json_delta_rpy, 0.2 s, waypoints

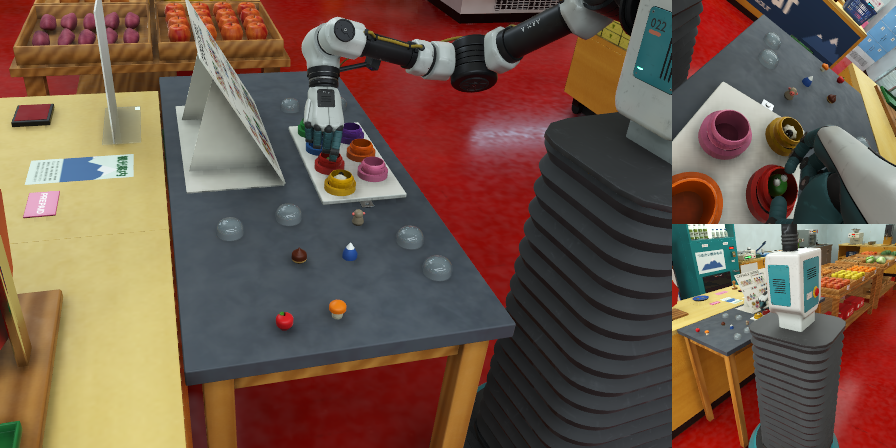R 439 -403 857, 0 -1 -100, 25 97 -1, 16, tips 18 25 107, 18 68 108, 6 45 63, -9 42 56, -22 41 51. Base. Camera 865 702 1463, -32 -78 -55, -94 34 5

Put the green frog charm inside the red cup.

{"arm": {"position": {"x": 1.0, "y": 2.3, "z": 8.1}, "rotation": {"roll": 0.5, "pitch": -0.1, "yaw": -2.0}, "grip": 0.20, "thumb": {"thumb_x": -1.0, "thumb_y": -3.0, "thumb_z": 0.0}, "index": {"index_x": -1.0, "index_y": 6.0, "index_z": 0.0}, "middle": {"middle_x": 0.0, "middle_y": -1.0, "middle_z": 5.0}, "ring": {"ring_x": 0.0, "ring_y": 0.0, "ring_z": 3.0}, "little": {"little_x": 0.0, "little_y": 0.0, "little_z": 3.0}}, "base": {"forward": 0.1, "left": 0.0, "turn_left": 0.0}}
